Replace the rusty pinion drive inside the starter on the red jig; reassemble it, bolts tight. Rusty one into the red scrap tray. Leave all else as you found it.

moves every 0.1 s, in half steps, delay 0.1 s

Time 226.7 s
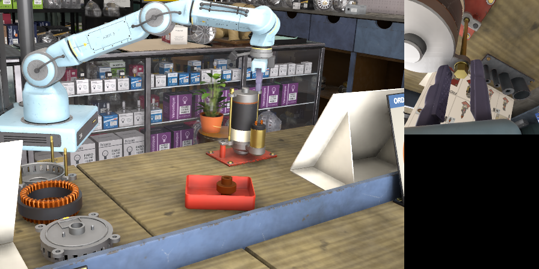C517 R546579637500600500511500599024e465529648

R491500495500396500500
R492500496501394502500
R495498494500402500500
R501500492500430500500
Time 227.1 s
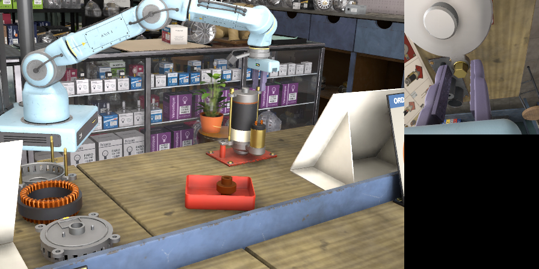C517 R544579637500600500436500577024e463526645

R504500495500460500500
R504502495500482500500
hold
hold
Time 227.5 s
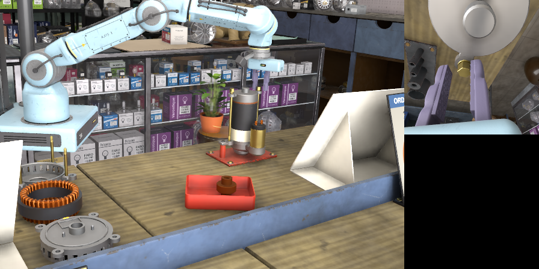C517 R544579635500600500413500549024e463526643

R501500502
R501500502500500500476
R502500503
R502500503500506500500
R502500503500520500500
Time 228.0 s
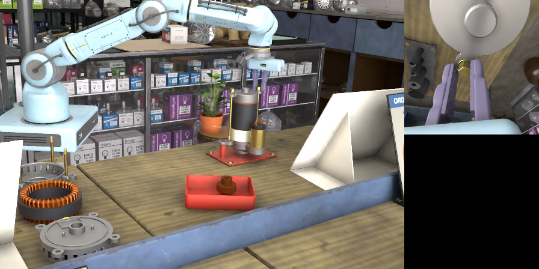C517 R545579636500600500413500549013e464527644

R502500503500544500500
R504500505500574500500
R504500505500596500500
R504500505500604500500
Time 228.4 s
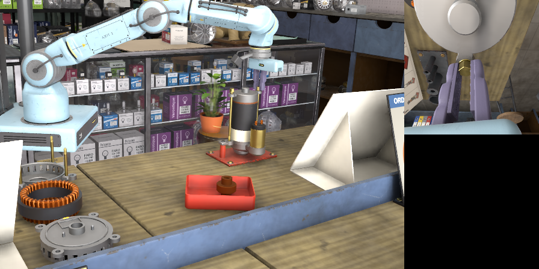C517 R545579636500600500427500568012e464528645

R505500504499608498500
R504500502499608498500
R504500502500608500500
R503500500500610500500
